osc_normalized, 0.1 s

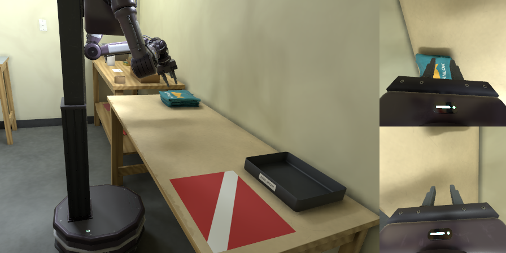R 400 11 1010, 40 -2 -92, 91 -14 39, 36. L 422 165 1011, 38 -9 -92, -91 13 -39, 36. Base. Camera -87 -1440 1346, 37 86 -36, 93 -36 9

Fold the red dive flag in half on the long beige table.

[-0.001, 0.002, 0.001, 0.000, 0.000, 0.000, 0.35, -0.003, 0.003, 0.000, 0.000, 0.000, 0.000, 0.35, 0.001, -0.168, -0.091]
